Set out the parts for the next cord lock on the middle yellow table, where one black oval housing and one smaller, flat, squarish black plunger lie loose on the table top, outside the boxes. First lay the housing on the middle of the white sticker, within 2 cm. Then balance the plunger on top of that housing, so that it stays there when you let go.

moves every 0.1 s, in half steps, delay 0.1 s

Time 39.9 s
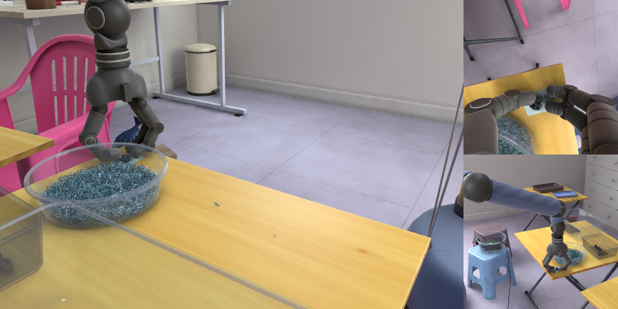C524 R450583434500600500579500561016t500480659i515519660m485519660e498451520

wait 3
Rt500506500i500495500m500495500
hold
Rt500505500i500495500m500495500
Rt500504500i500495500m500495500
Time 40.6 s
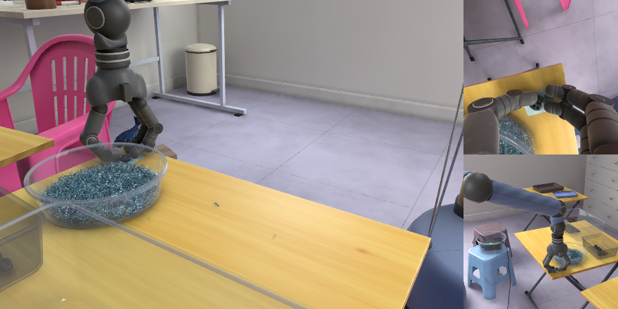C524 R450583434500600500579500561007t500485659i515515660m485515660e498451520

Ri500495500m500495500
Rt500498500i500495500m500500499
Rt500500499i500500499m500499499
Rt500502499i500500499m500498499
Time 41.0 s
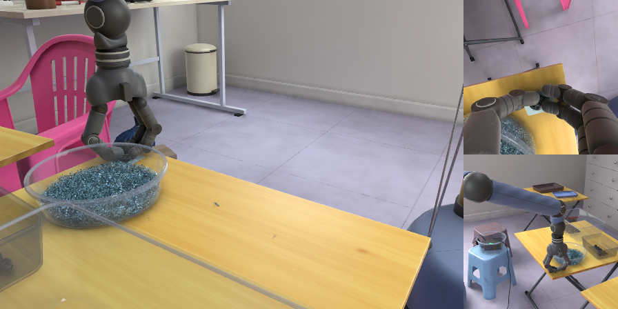C524 R450583434500600500579500561003t500485659i515509660m485512660e498451520

hold
Rt500502499
Rm500498499
hold
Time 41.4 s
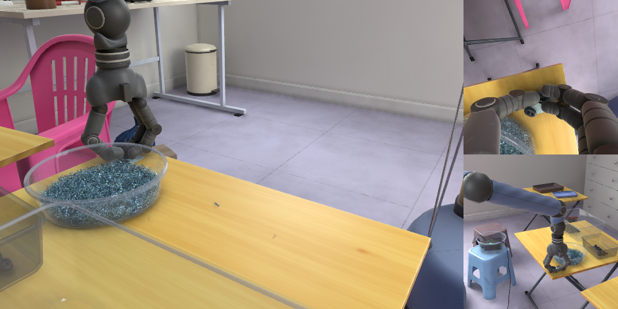C524 R450583434500600500579500561002t500487659i515510659m485512660e498451520

hold
hold
hold
R501496501500506500500
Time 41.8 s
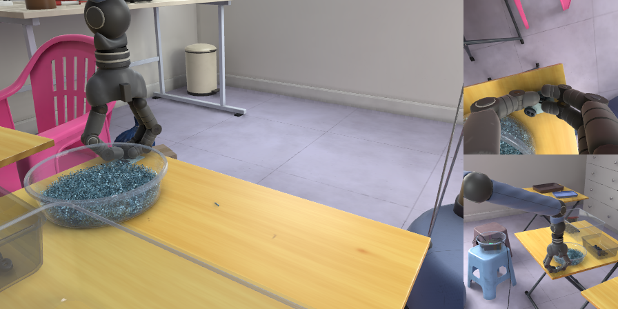C524 R450583434500600500579500561002t500486659i515510659m485512660e498451520

R501496501500514500500
R501496504500522500500
R501496507500528500500
R500496511500532500500
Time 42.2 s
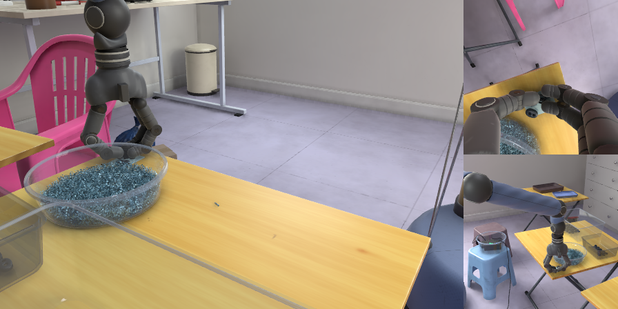C524 R450583434500600500587500549002t500486659i515510659m485512660e498451521

R498496513500534500500
R497496517500536500500
R498494518500536500500
R498494518500534500500
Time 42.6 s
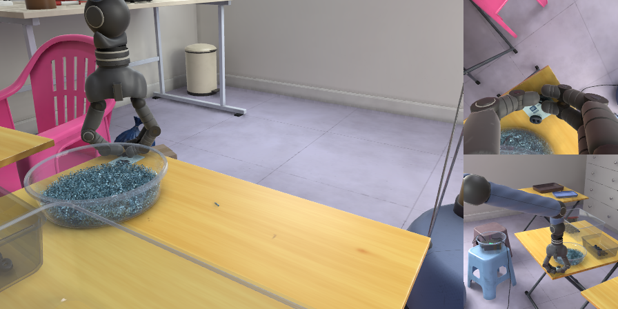C524 R449582438500600500597500525002t500486659i515510659m485512660e499453524

R498496516500534500500
R498498516500534500500
R498498513500536500500
R500496508500536500500e499500499
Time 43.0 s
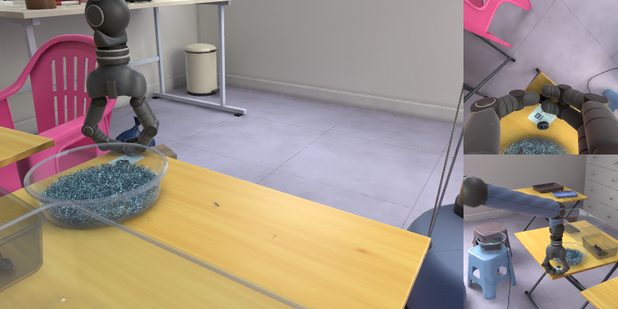C524 R448583441500600500600500499002t500486659i515510659m485512660e499454527

R501496507500534500500
R501496504500534500500
R501498504500534500500
R500496503500534500500
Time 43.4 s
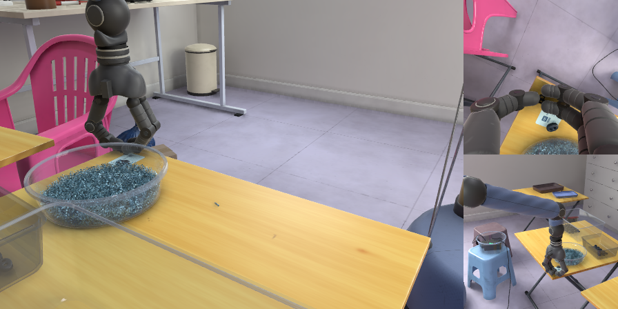C524 R448583442500600500597500474002t500486659i515510659m485512660e499454528

R503496503500532500500
R501496501500524500500
R501496501500518500500
hold
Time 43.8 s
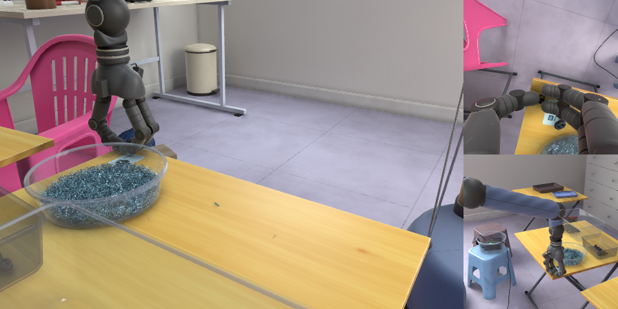C524 R448583442500600500590500456002t500486659i515510659m485512660e499455528

hold
hold
Rt500501500m500499500
Rt500499500m500499500
Rt500498500i500502500m500502500
